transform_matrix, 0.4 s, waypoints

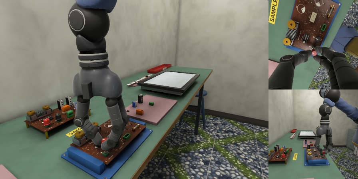R 562 287 80, -2 -2 -100, -87 -50 3, 5, tips 0 -15 176, 15 14 178, -15 11 178. Camera 279 472 311, 65 -69 -31, -73 -69 -1
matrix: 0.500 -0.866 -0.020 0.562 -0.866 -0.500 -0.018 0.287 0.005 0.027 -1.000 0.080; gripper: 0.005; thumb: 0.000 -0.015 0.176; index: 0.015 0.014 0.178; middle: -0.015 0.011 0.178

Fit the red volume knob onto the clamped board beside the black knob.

matrix: 0.496 -0.868 -0.017 0.563 -0.868 -0.495 -0.016 0.285 0.006 0.023 -1.000 0.079; gripper: 0.000; thumb: 0.000 -0.007 0.173; index: 0.015 0.007 0.175; middle: -0.015 0.005 0.175
